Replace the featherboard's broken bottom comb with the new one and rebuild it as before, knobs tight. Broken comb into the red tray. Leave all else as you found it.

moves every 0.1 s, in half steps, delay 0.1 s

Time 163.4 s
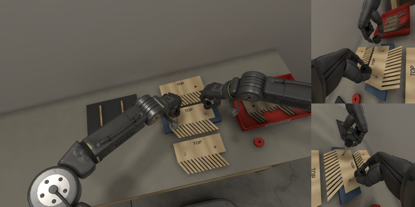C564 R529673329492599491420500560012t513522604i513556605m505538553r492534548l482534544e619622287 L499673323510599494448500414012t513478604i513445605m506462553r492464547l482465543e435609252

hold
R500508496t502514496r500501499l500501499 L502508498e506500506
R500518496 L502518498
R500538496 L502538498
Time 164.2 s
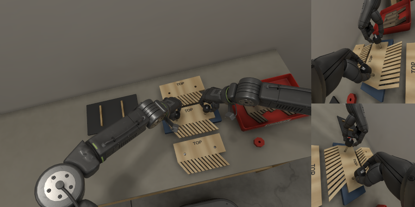C564 R529682329493599491420500560012t514522604i513556605m505538553r492535547l482535543e618626288 L499682323510599494448500414012t513479604i513445605m506462553r492464547l482465543e436611253

R502556498 L500556496
R502538498 L500538496
R500524496 L500524498
hold
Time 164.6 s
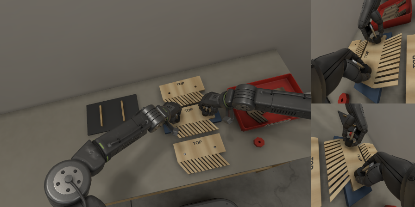C564 R529691329492599491420500560012t514522604i513556605m505538553r492535547l482535543e617629288 L499691323510599494448500414012t513479604i513445605m506462553r492464547l482465543e437615255

hold
hold
hold
L502500498
Rt500511497i501490497r500501500 Lt500488497i501509498
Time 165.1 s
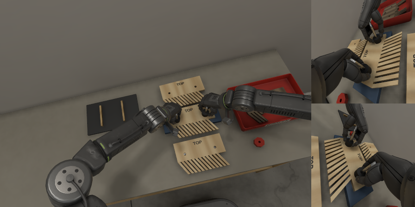C564 R529691329492599491420499560012t514522604i513556605m505538553r492535547l482535543e617630288 L499692323510599494448500414012t513479604i513445605m506462553r492464547l482465543e437616255

Rt500504499i500497499 Lt500496499i500503499
Rt500499500i500501500r500499500 Lt500501500i500499500
Rt500499500i500501500r500499500 L500498498i500499500
R500496500 L500494498500498500500
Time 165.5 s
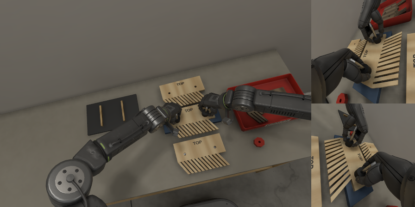C564 R529691329492599491420500560013t514522604i513557605m505538553r492536547l482535543e617630288 L499692323510599494448500414014t512479604i513444605m506462553r492464547l482465543e437616256

R502486500498504502500t500499500i500501500 L500484498500494496500t501500500
R502472502496510506500t500497500i500502500 L498472500500488494500t500502500i500498500
R504462512494520510500t500493500i500506500m500499503r500500503l500500502 L492462508498478490500t500507500i500493500m500501503r500501502l500501502
R508456526492528512500t499494500m500500505r500499503l500499502 L482456520498470486500t500507500i500493500m500501506r500501503l500501503
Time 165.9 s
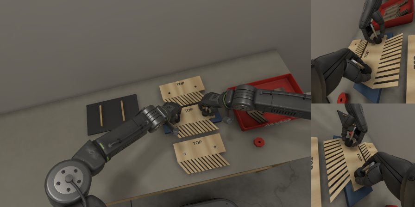C564 R529690329491599490421499561016t514520604i513559605m505538553r492535547l482535543e618630288 L499690323512599494451500413016t513481604i513443605m506462553r492464547l482465543e437615255

R512464550490534514500m500500505r500499506l500499505 L470464540498462482500t500504500m500501506
R514476570490538516500i500502500m500500505 L458476558498460480500m500500505r500501505l501502503
R516488588490540518500m500499504 L450488572498458478500i500499500m500500504l501502503e506516508
R519496596490540518500t500498500i500503500m500499504r500500503l500499503 L446496578496456478500t500501500i500497500r500500504e510524512
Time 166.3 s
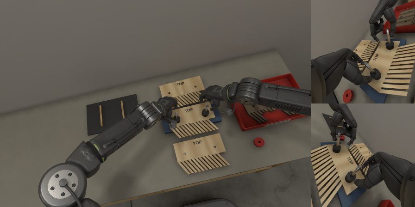C564 R530684335483598487432498573024t513514604i513564605m505537559r492534553l482533547e618629287 L496684328521598496467503406024t513487604i513436605m506464560r492466551l482467546e436614254

R521498598490542518500 L444498580498456480500r500500502l500500501e516526518
R521500598490542518500 L444500580498456480500l500499501e518532518
R521502596490542518500 L444500578498456480500e522536522
R519504594490542518500 L448506576498456480500e526538522
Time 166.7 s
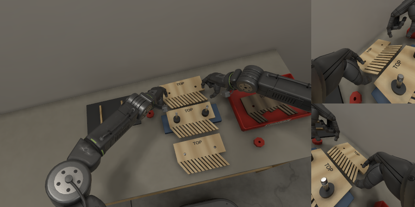C564 R533684351470595486450497587027t513512604i513567605m505536562r492534556l482532550e615631289 L488684341533594500490503401026t513487604i513433605m506464562r492466555l482468549e437618255

R516516578490540518500 L454514564498458480500l500500501e528534524
R514526560492536516500 L464528548498460482500
R510534536494530512500 L478534530500468486500
R506534518496522510500 L488530514500476490500
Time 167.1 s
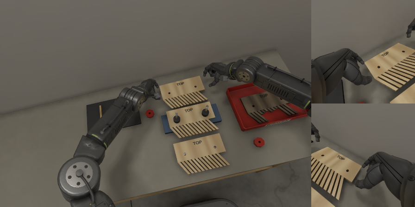C564 R535686364459590488470499595027t513512604i513567605m505536562r492534556l482532550e609635290 L480686352542590506513501401027t513488604i513433605m506464562r492466555l482468550e441623259

R502522506 L496522504
hold
hold
hold
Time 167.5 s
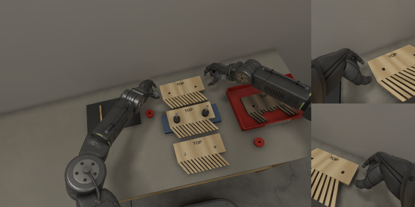C564 R535690367454588490479500598027t513512604i513567605m505536562r492534556l482532550e607637290 L479690355545588511523500403027t513488604i513433605m506464562r492466555l482468550e442625260

hold
L502498496
hold
R500504496 L502502496
R500512496500502500500 L504510496
R498522496 L506522496
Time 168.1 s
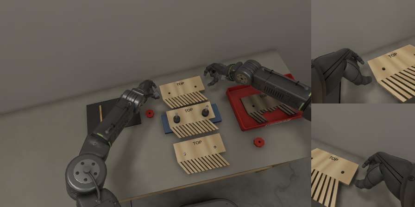C564 R535690367454588490479500598027t513512604i513567605m505536562r492534556l482532550e607637290 L479690355545588511523500403027t513488604i513433605m506464562r492466555l482468550e442625260

R496530496e482510504 L508530496500498498500
R492530494500502498500e480510504 L510532496
R490524494 L512524498
R488514494 L514514498
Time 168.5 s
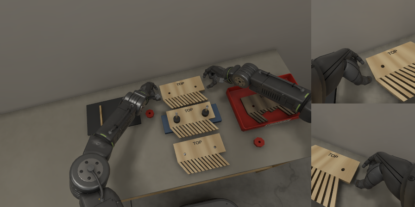C564 R534695367454588491480500598027t513512604i513567605m505536562r492534556l482532550e606639290 L480695355546588511524500403027t513488604i513433605m506464562r492466555l482468550e443627261

R486506494500500500500 L516506498
R486502492 L516502498
R486498492 L516498500
R488498494 L514496500
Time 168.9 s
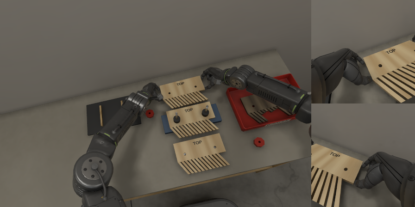C564 R532697366454588491481500598027t512512604i513567605m505536562r492534556l482532550e604639291 L482696355546588511524500403027t512488604i513433605m506464562r492466555l482468550e445628261

R488494494 L512494498
R490486494t502500501 L512486498
R492472494t503500501 L510474498t504501501
R492450494t505499501e500492502 L510450498e500472500
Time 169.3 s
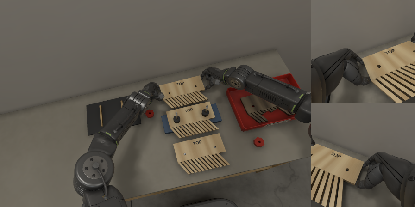C564 R531696366454589491481500598027t509513604i511567605m505536562r492534556l482532550e603639291 L483696355546588511524500403027t509487604i511433605m506464562r492466555l482468550e446627262

R494422494i502499501e506462504 L508424496t506501501i502501501e496460496
R494400494t506499501e508450504 L508402496t507501500e492450492
R494388494t507499501e508440506 L510388496t508501500e490448490
R492394494t508499501i503499501 L508392496i503501500e492452490
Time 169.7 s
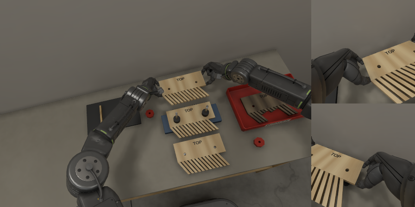C564 R531685366455589491481500598026t509513605i511567605m505536562r492534556l482532550e605634291 L483685355546588511525500403027t509488604i511433605m506464562r492466555l482468550e444621261

R492412494t509499500 L508410496t509501500
R492438494i503499500 L510438496500502500500t510501500
R492464494t510499500
Rt510499500 L510482498t510501501
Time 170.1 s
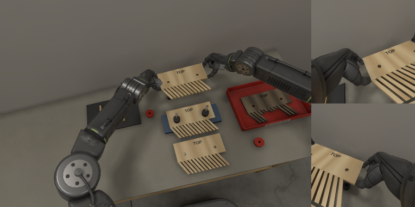C564 R532672366455589491481500598027t510512604i512567606m505536562r492534556l482532550e607627291 L482672355545588511524500403027t510488604i512434605m506464562r492466555l482468550e442614259

Ri503499500 Lt510500501
Rt511499500 Lt511500501i503500501
hold
Rt511500500
R490496488t511500500 L512496492t511500500
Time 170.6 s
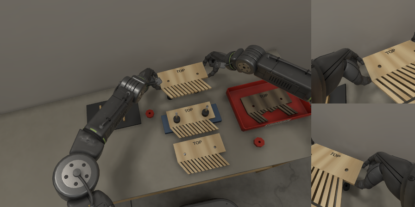C564 R532671366455589491481500598027t511511604i513566605m505536562r492534556l482532550e607626291 L482671355545589511524500403027t511488605i513434606m506464562r492466555l482468550e442613259

R492494478t512500500 L514496482t512500500
R496492458500500502500i502500500 L518494462
R502490434 L522490440500502498500i502500500
R508488408500502502500t513501500 L528488416t513500500e462474464
